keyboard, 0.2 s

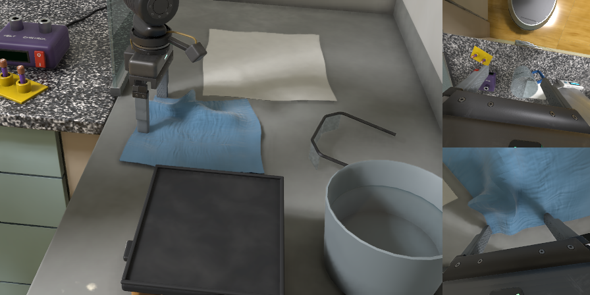R -96 544 853, 0 100 0, -19 0 -98, 110. L -546 285 879, 0 100 0, -99 0 16, 110. Camera 557, 3 59 81, 100 -5 0

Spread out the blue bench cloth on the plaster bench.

R> d1 s5 q2
